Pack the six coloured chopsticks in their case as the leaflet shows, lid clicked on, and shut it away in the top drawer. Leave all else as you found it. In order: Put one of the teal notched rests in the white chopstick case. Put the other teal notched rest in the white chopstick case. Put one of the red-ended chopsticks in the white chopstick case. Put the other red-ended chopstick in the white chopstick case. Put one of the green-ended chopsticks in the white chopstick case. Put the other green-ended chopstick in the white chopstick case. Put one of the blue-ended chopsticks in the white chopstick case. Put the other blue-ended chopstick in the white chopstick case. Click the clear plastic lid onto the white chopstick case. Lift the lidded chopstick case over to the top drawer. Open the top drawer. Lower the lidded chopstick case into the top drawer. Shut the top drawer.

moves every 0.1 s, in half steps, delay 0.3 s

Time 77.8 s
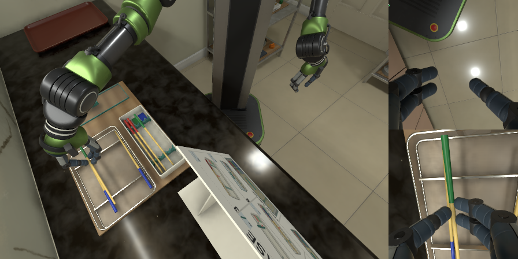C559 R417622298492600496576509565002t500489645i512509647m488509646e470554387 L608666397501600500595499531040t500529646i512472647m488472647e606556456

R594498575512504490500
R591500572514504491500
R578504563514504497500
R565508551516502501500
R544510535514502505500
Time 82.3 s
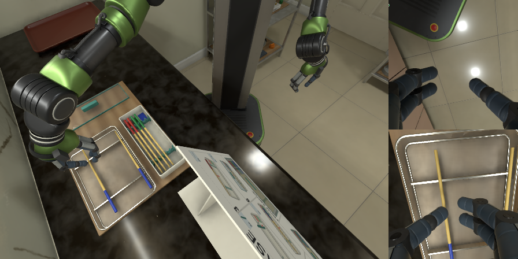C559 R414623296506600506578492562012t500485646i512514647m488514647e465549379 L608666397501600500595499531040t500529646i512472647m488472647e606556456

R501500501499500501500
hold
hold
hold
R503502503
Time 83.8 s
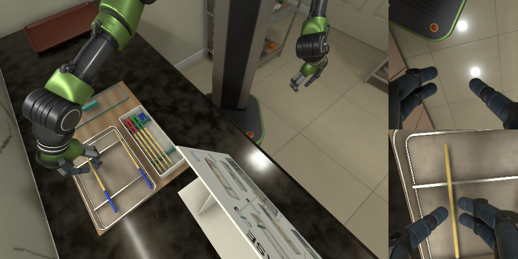C559 R412631294505600504577493563012t500485646i512514647m488514647e462546375 L608666397501600500595499531040t500529646i512472647m488472647e606556456

hold
hold
R502498504t500505500i500495500m500496500
Rt500506500i500494500m500495500
Rt500506500i500494500m500495500
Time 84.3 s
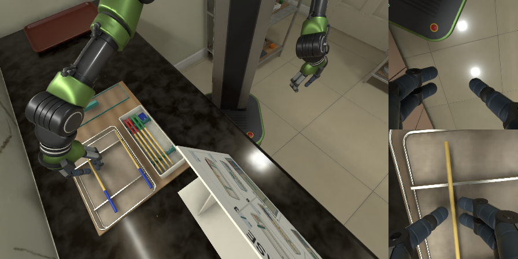C559 R412633294505600504577494563012t500485646i512514647m488514647e461545374 L608666397501600500595499531040t500529646i512472647m488472647e606556456

Rt500506500i500494500m500494500
Rt500502499i500498499m500499499
Rt500505497i500495497m500497498
Rt500507496i500494496m500495497
Ri500495498m500495498
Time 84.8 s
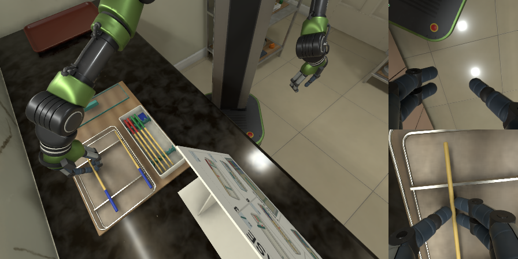C559 R412633294505600504577494563002t500490647i512509648m488510648e461545374 L608666397501600500595499531040t500529646i512472647m488472647e606556456

hold
R501498501t500505498
hold
hold
R501490501
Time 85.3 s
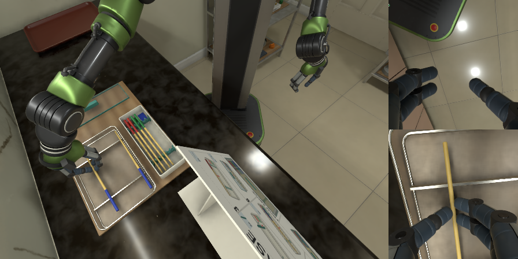C559 R412633294505600504577493563002t500491645i512509647m488510647e461545374 L608666397501600500595499531040t500529646i512472647m488472647e606556456

R501478501
R503462503500502500500
R504450504501508499500
R515448508501526499500
R526454513503546497500
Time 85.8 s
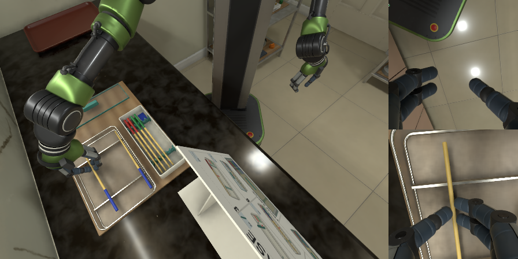C559 R412631294505600504577494563002t500491645i512509647m488510647e462545375 L608666397501600500595499531040t500529646i512472647m488472647e606556456

R543468518503574497500
R553480522504598496500
R562490524504612496500
R563492526504618496500
R565492527504620496500
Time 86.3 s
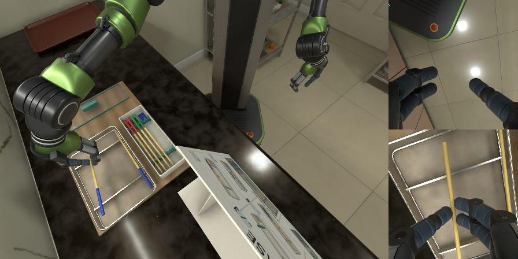C559 R417622296508600503592491537002t500491645i512509647m488510647e465548378 L608666397501600500595499531040t500529646i512472647m488472647e606556456

R566492528503622494500
R565494530501622493500
R565494530498620493500
R565494530491618492500
R566494531480614492500
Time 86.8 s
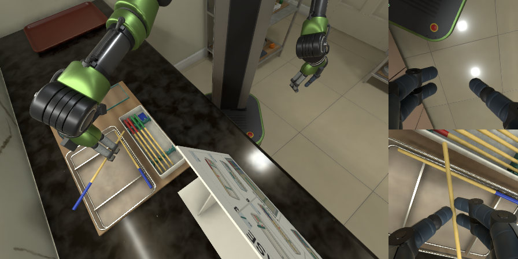C559 R431621301512599495588487454002t500491645i512509647m488510647e469548376 L608666396501600500595499531040t500529646i512472647m488472647e606556456

R568496532470612491500
R567496534464610492500
R565494530467612489500
R564494528475614486500
R562496524488612481500
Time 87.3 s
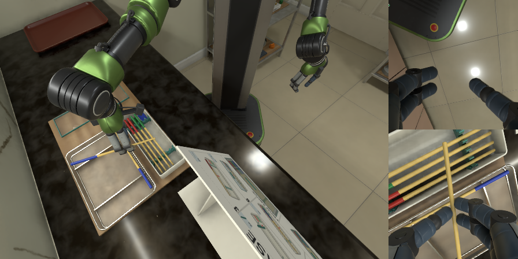C559 R444620307504596474523474406002t500491645i512509647m488510647e474553384 L608666397501600500595499531040t500529646i512472647m488472647e606556456

R559498524499608475500
R556502522507592471500
R550506519510572468500
R539508517510548471500
R526506513506528478500
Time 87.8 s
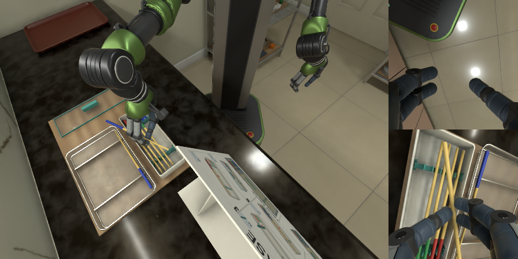C559 R457619312487593466446465424002t500491645i512509647m488510647e480560399 L608666397501600500595499531040t500529646i512472647m488472647e606556456

R513504507504512487500
hold
R501500501
hold
R500498503
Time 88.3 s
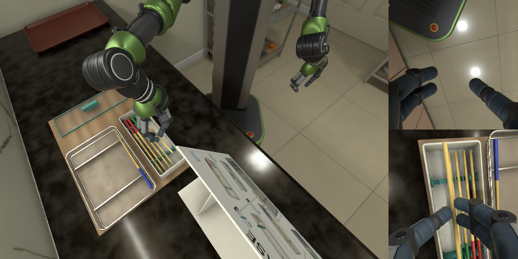C559 R464621314494596474421479442002t500491645i512509647m488510647e480560401 L608666397501600500595499531040t500529646i512472647m488472647e606556456

hold
R500500503
R500504503499502499500
R503512503
R503518503500504500500
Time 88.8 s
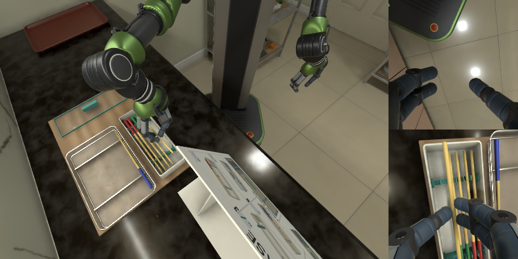C559 R464621314494596474421480441002t500491645i512509647m488510647e480560400 L608666397501600500595499531040t500529646i512472647m488472647e606556456

R503522503
R501520501500502500500
R501518501
R500512503
R500508503t500502499i500497499m500497499
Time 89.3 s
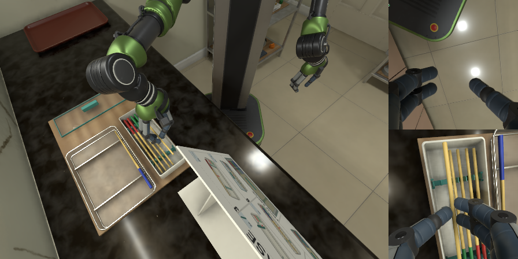C559 R464624315494596474420480443002t500491645i512509647m488510647e480560401 L608666397501600500595499531040t500529646i512472647m488472647e606556456

Rt500499500i500499500m500499500
Rt500499500i500502500m500502500
Rt500498500i500503500m500503500
Rt500497500i500504500m500504500
Rt500497500i500504500m500504500
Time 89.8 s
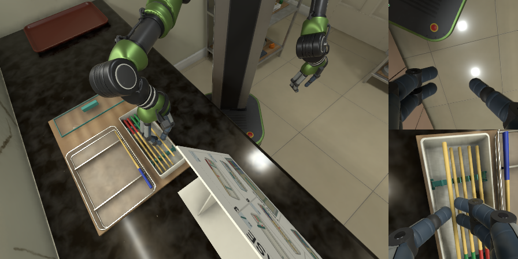C559 R464627314494596474420480443003t500489646i512509647m488510647e480560400 L608666397501600500595499531040t500529646i512472647m488472647e606556456

Rt500497500m500502500
hold
hold
hold
R500492503499498501500
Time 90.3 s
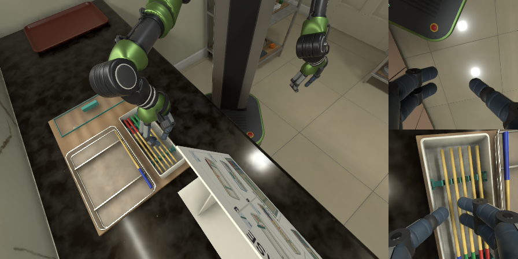C559 R464626314494596474420480443012t500485646i512514647m488515647e480560400 L608666397501600500595499531040t500529646i512472647m488472647e606556456

R497484503497490503500
R489478500492470506500
R479476500486446512500
R467482500482418519500
R460488499483396525500
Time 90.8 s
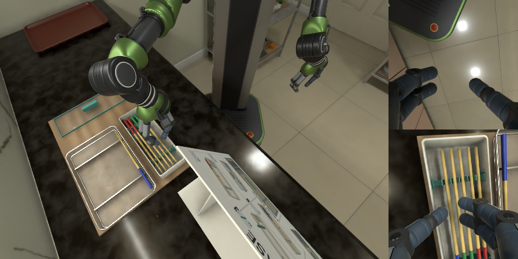C559 R464625314494596473422479441013t500485646i512515647m488515647e480560401 L608666397501600500595499531040t500529646i512472647m488472647e606556456

R456494498490382523500
R456494495500376521500
R454496494512376516500
R456496492519376512500
R454494491520374510500
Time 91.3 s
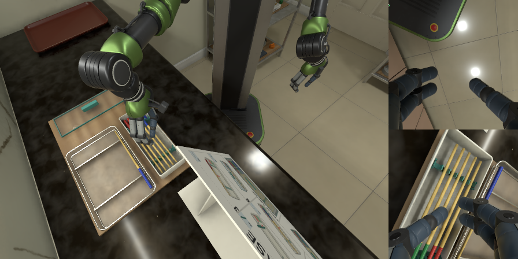C559 R456622313504592461478463410013t500485646i512515647m488515647e480560401 L608666397501600500595499531040t500529646i512472647m488472647e606556456

R453494492517374508500
R454494494507372507500
R455494496500372506500
R455494496494372503500
R453494495492372500500
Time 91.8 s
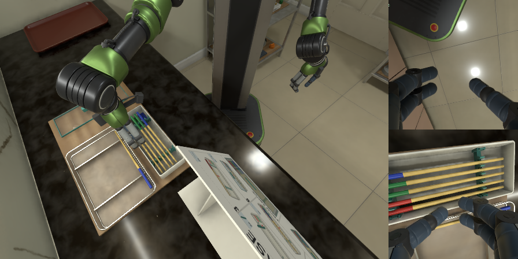C559 R447622312523596485563474427013t500485646i512515647m488515647e475555389 L608666396501600500595499531040t500529646i512472647m488472647e606556456

R454496494490372499500
R456500492491376498500
R460510493493388499500
R464518494493406499500
R473520497496432499500
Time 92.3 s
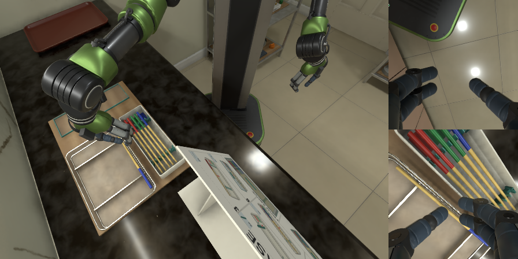C559 R437621310527596506596472509013t500485646i512515647m488515647e473555388 L608666397501600500595499531040t500529646i512472647m488472647e606556456

R482518499496456499500
R492510500497476500500
R497506503
hold
hold
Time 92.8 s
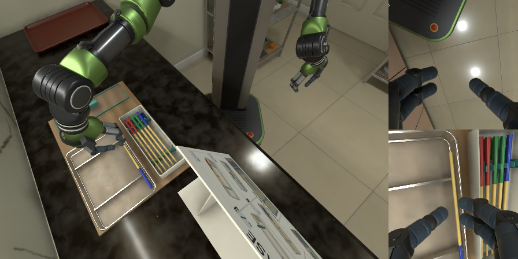C559 R431625309522596518575472560013t500485646i512515647m488515647e470554387 L608666397501600500595499531040t500529646i512472647m488472647e606556456

hold
R503502503503502497500t500501500i500498500
R504508504505504494500t500504498i500496498m500497499
R509516505507506490500t500502500i500498500m500497500
R512524508509506487500t500503499i500497499m500498499
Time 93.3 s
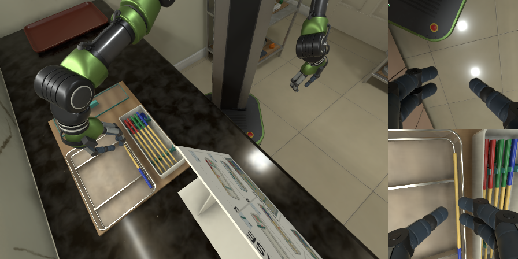C559 R430625310521596518574473562013t500485646i512515647m488515647e470554387 L608666397501600500595499531040t500529646i512472647m488472647e606556456

R512524505508506488500t500504499i500496499m500497499
R507520504507504493500t500499500i500501500m500500501
R503516503t500498501i500501501m500500501
R499512499i500502501
R499512499
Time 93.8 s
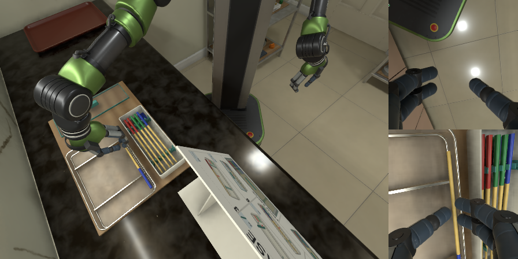C559 R432629310529593522573464557004t500489644i512510646m488511646e468552384 L608666397501600500595499531040t500529646i512472647m488472647e606556456

R496510499
R496508499
hold
hold
hold
